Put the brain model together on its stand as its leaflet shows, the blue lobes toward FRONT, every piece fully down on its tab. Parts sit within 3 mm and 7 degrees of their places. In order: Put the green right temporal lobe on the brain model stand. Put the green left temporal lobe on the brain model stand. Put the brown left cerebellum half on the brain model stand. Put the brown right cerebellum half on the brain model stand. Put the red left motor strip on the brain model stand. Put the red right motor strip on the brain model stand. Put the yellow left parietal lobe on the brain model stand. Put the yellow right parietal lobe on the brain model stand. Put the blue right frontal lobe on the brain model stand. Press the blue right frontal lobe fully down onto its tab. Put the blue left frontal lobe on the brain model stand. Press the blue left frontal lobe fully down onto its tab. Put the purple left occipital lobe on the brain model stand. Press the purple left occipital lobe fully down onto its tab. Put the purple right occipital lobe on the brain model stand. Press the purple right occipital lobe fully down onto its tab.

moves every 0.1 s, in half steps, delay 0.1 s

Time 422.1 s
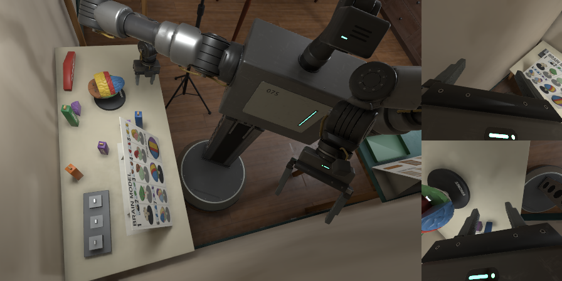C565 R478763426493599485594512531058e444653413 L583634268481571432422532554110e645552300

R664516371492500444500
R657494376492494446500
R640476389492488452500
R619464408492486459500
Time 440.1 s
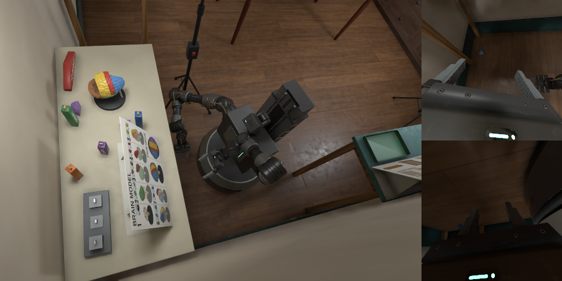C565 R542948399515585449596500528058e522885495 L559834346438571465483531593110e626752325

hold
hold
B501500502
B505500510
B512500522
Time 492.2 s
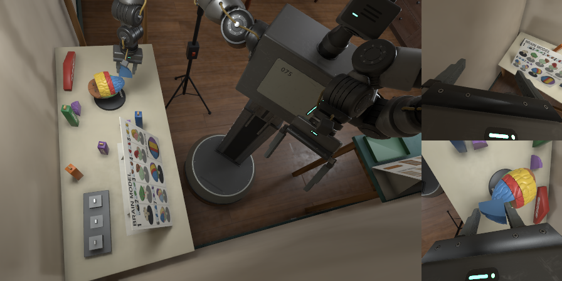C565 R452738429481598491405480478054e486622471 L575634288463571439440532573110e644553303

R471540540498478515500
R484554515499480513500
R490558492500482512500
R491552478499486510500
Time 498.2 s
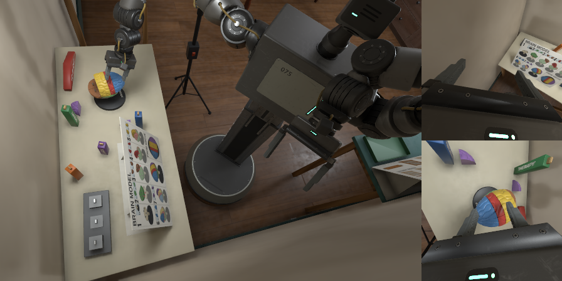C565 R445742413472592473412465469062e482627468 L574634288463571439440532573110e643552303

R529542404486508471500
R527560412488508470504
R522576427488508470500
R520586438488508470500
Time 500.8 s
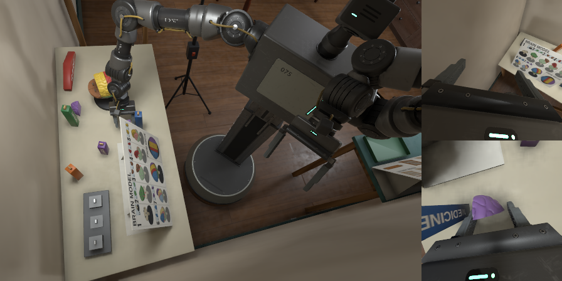C565 R456788382508591460402500480066e465666432 L574634288463571439440532573110e644553303

hold
R500498500500498500495
hold
R500500500500500500500
R500500500500502500495
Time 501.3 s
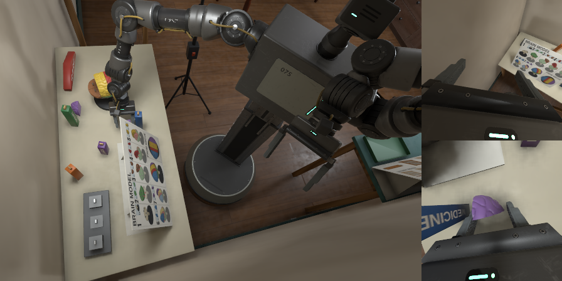C565 R456788382509591460402500479061e465666432 L574634288463571439440532573110e644553303

hold
R500500500500500500495
hold
R500500500500500500495
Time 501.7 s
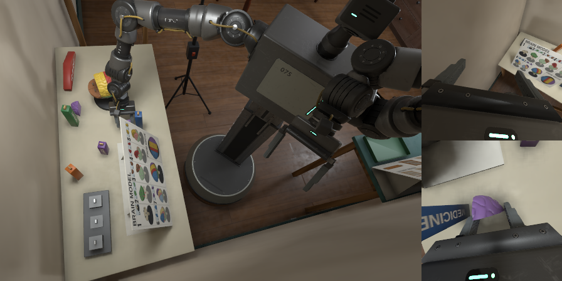C565 R455788382508591460402500480054e465666432 L574634288463571439440532573110e644553303

hold
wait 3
R501466502
R501428502500504500500
R502398506500510500500
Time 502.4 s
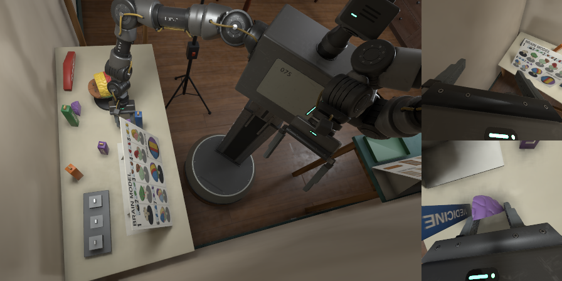C565 R455782382508591460402500481053e465661436 L574634288463571439440532573110e644553303

R505388511502512499500
R505382516502514499500
R505382516502514499500
R505382516500516500500
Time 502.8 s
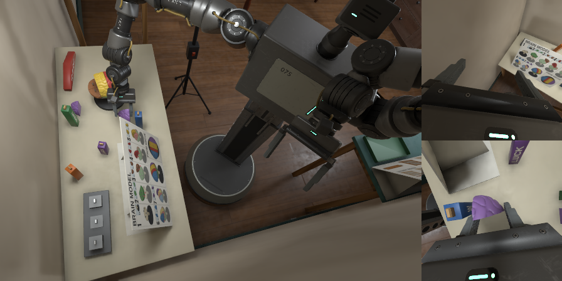C565 R456759385504592461400500491053e468646449 L575634288463571439440532573110e644553303

R505382516499516498500
R506382517499516498500
R507384519500514500500e547450563
R518402524502514499500
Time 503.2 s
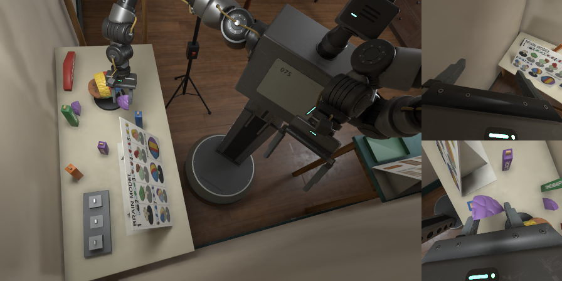C565 R457738388500592460400500500053e474636459 L574634288463571439440532573110e643553303

R526426531502512499500
R541484538499512498500
R546538540499514498500
R548580538499514498500
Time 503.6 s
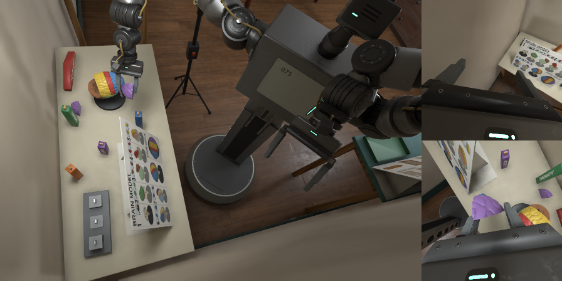C565 R463728395496592461400500509053e483628469 L575634288463571439440532573110e643552303

R544598532500514500500
R541606528498516501500
R541608528498516501500
R542606530498516501500
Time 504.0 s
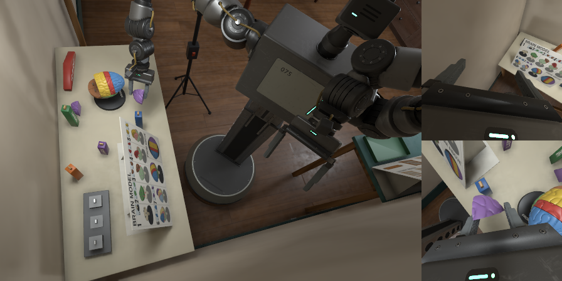C565 R473750402492592461402501521053e478634464 L574634288463571439440532573110e643552303

R541604531501516502500
R541604531501516502500
R540602529498514501500e471596435
R534592528497512499500e486594452
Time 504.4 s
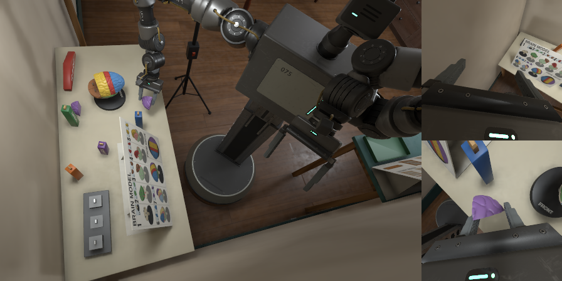C565 R480769407488592462405500530053e472645455 L575634288463571439440532573110e643552303

R531580530497510499500e501586471
R521552522498506501500e503556482
R510528515
R504514507
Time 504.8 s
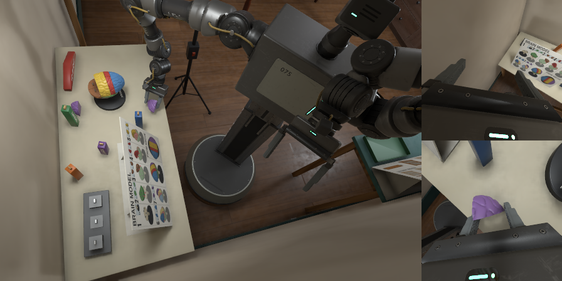C565 R485782412486591461406501535053e470661448 L574634288463571439440532573110e643552303

hold
hold
hold
hold
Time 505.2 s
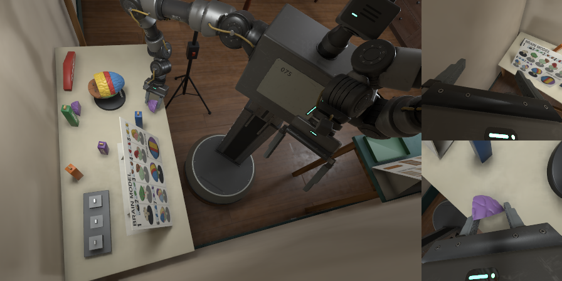C565 R485784413486591461407500535053e470663447 L574634288463571439440532573110e643552303

R502508503
R503516505
R502514503
R499508503
R500508500
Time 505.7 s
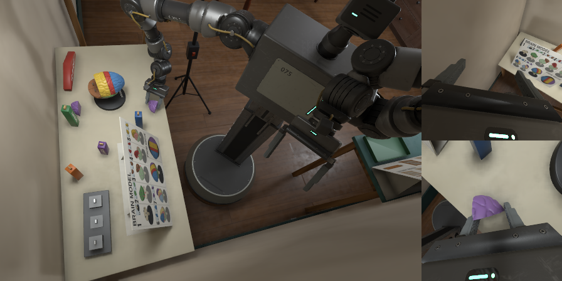C565 R485786413486591461406500535053e471665446 L574634288463571439440532573110e643552303

R502512499
hold
hold
hold
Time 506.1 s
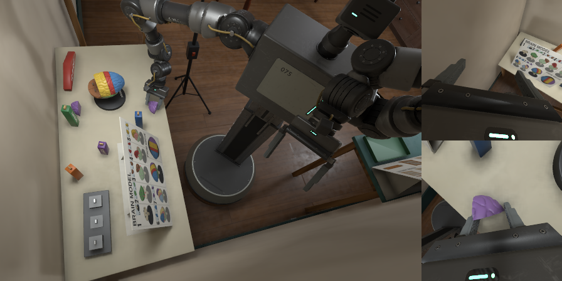C565 R485788413486591461406500535053e471667445 L574634288463571439440532573110e643552303

R500500500500500500510
R500498500
R501486502
R501470502
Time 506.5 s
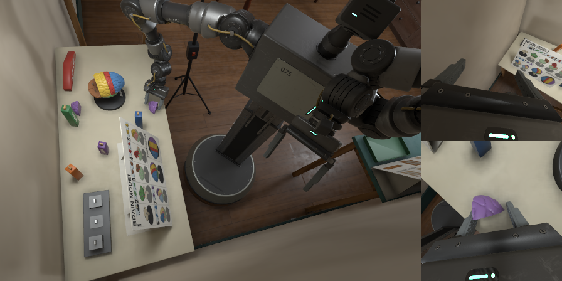C565 R485787413486591461406500535063e471666445 L574634288463571439440532573110e643552303

R502450503
R503438505
R503440505
R502452503
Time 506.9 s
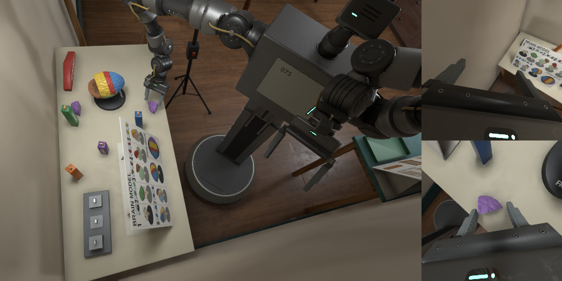C565 R485777414485591462407500536063e470658449 L574634288463571439440532573110e643552303

R501470502
hold
hold
R500500500
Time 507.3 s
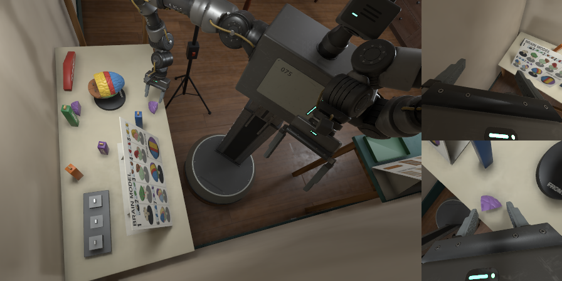C565 R486772415486591461406500535063e471652452 L574634288463571439440532573110e643552303

hold
hold
R500498500
L500504500
Re500500504 L500510500e500510500
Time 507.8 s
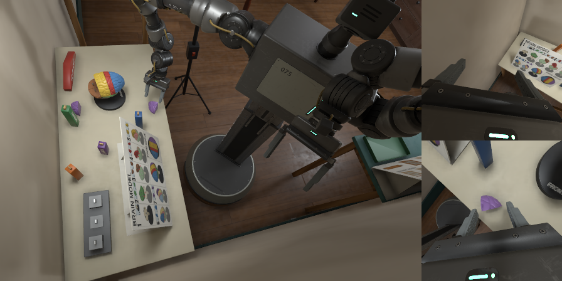C565 R486772415486591461406500535063e471652452 L574634288463571439440532573110e643552303

Re503500508 L500518500e503518501
Re502500511 L502522499e503524501
Re504498514 L502524499e502526499
R502498499e507498515 L502528499e500530500
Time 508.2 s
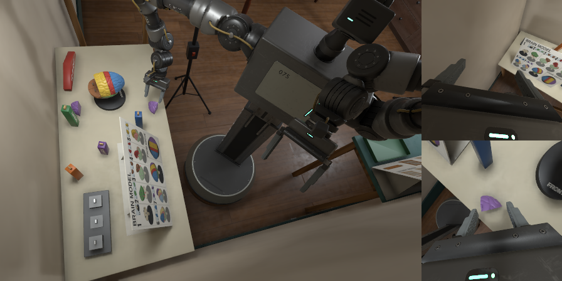C565 R485772415486591461407500535063e471652454 L574638288463571439440532573110e643557303

Re508498516 L500534500e500534500
Re509498518 L500538500e501538502
Re513498520 L500542500e501542502
R500498500e514498522 L500544500e500544500
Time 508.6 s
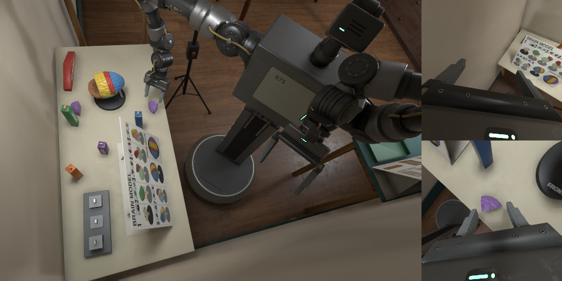C565 R486772415486591462407500535063e473652458 L574646288463571439440532573110e643564303

Re514498519 L501546502e499546498
Re516498518 L503546501e499546498
Re516498518 L502546499e499546498
Re519500519 L499548498e499546498
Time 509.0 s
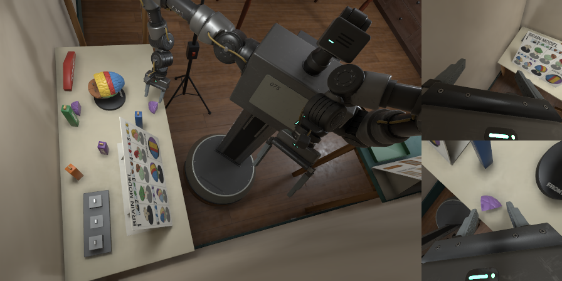C565 R486772415486591462407500536063e475652460 L575654288463571439440532573110e643571303

R500500500e521500518 L500548500e498546501
Re521500515 L500546500e500546500
Re521498515 L502542499e503544501
Re522500512 L502540499e503544501
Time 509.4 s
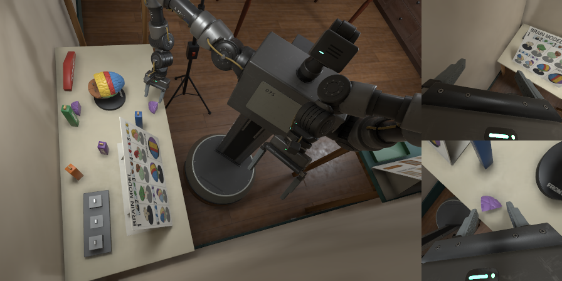C565 R486772415486591461406500535063e480652465 L574664288463571439440532573110e643582303

R500500500e521500511 L502538499e506542501
Re520500509 L500534500e503538501
Re516500507 L500530500e503532501
Re512500504 L501526502e500526500
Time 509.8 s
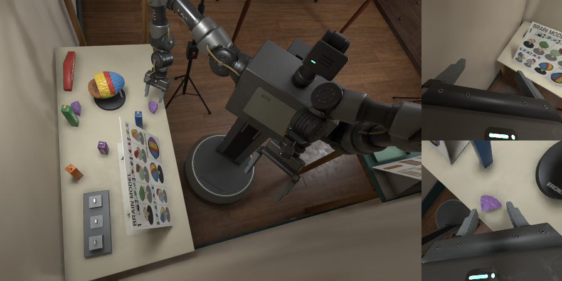C565 R486772415486591461407500535063e484651466 L574671288463571439440532573110e643590303

R500502500e508500502 L501520502e500520500
Re506502501 L500514500e500514500
L500510500e500510500
hold
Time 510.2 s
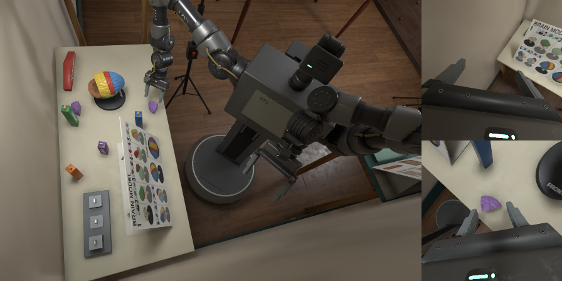C565 R486772414485591461407500535063e486651467 L574674288463571439440532573110e644593303

hold
hold
R500494496501506497500
R498486494501512494500
R498486494501522490500
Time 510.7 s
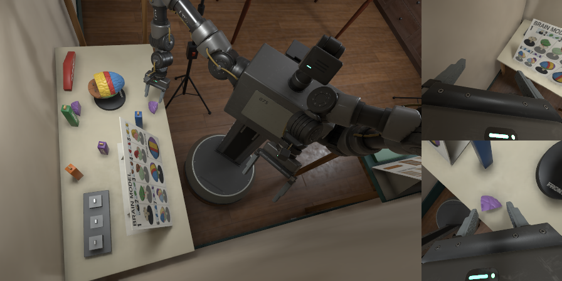C565 R486772414486591462407501537063e486651467 L574675288463571439440532573110e644593303

R498492497500530486500
R499496498499536484500
R499496498499538484497
R501496497501536483500
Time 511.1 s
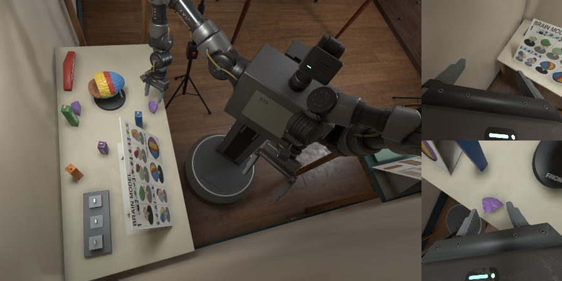C565 R485770413487593464416508553063e486648465 L575675288463571439440532573110e643593303

R501496497502536485500
R502496499500536486500
R500496500500538486500
R500496500500536486500
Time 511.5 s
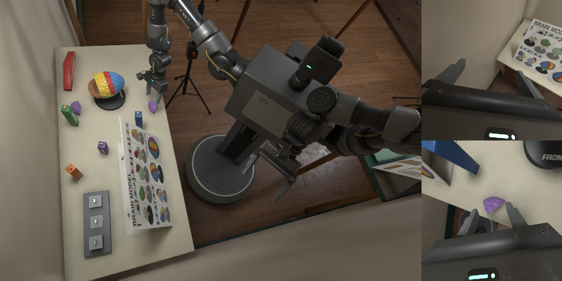C565 R485769413488594468436517575060e485647463 L574675288463571439440532573110e643593303

R499496498503536486497
R499496498503536486500
R499496498501538487500
R502496499501538487500
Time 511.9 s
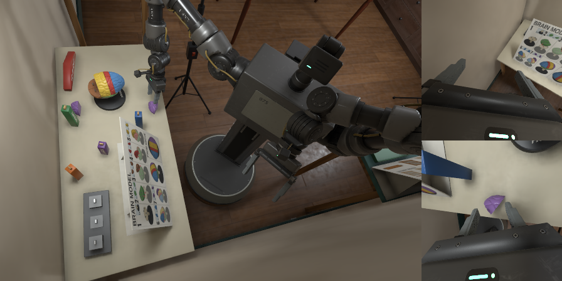C565 R485768413490595472456521587057e484645461 L574675288463571439440532573110e643593303

R501496497503538489500
R501496497503538489500
R501498497503538489497
R501500497503538489500
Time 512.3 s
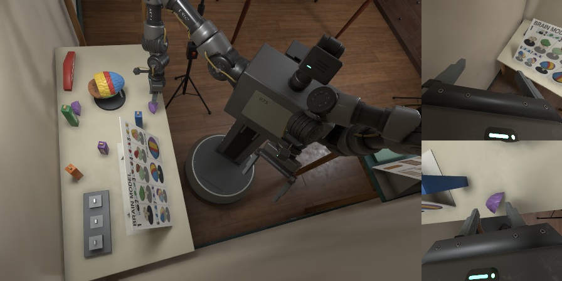C565 R485767413491597476482522596057e482644459 L575675288463571439440532573110e643593303

R501504497503538489500
R502504499503538489500
R502506499503536489500
R502504499504536491500
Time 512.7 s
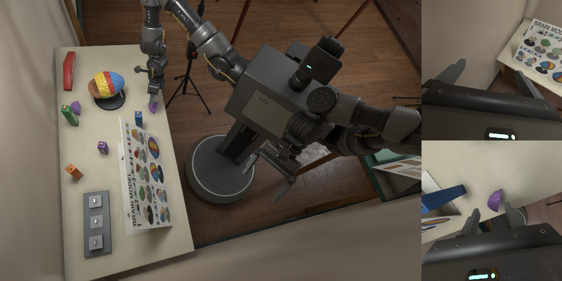C565 R485768412492598480513521597054e480645456 L574675288463571439440532573110e643593303

R502506499504534491500
R502510499503524493500
R503514498501512497500
R503510498500506500500
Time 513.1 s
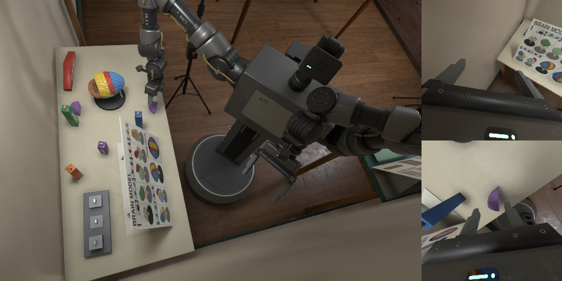C565 R485770412494598484533517593054e478647454 L575675288463571439440532573110e643593303

R502506499
hold
hold
hold
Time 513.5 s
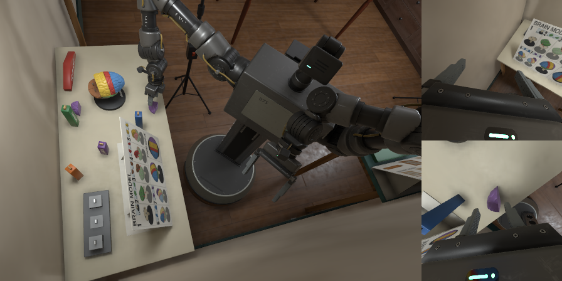C565 R486771412494598484534518592054e477648454 L574675288463571439440532573110e643593303

R504524495
R506546491
R510556489
R507546493
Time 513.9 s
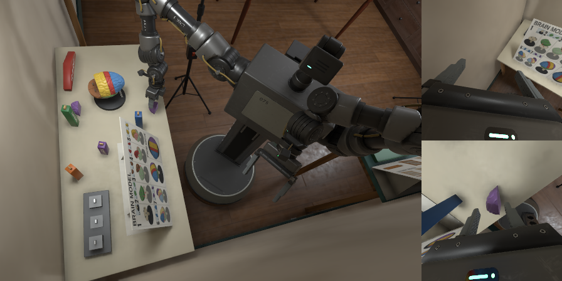C565 R487778410494598483534518592054e474657454 L575675288463571439440532573110e644593303

R507534496
R505522497
R503510498
R502504499
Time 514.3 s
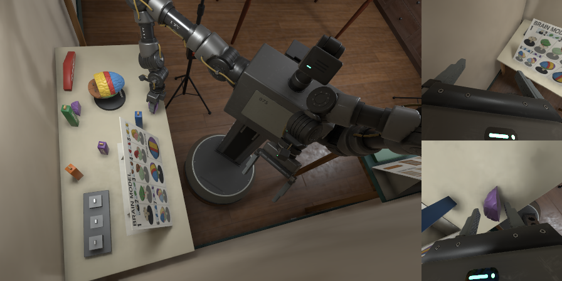C565 R488783410494598483534518592054e473662454 L575675288463571439440532573110e643593303

hold
R499500498500500500497
hold
R500500500500500500497
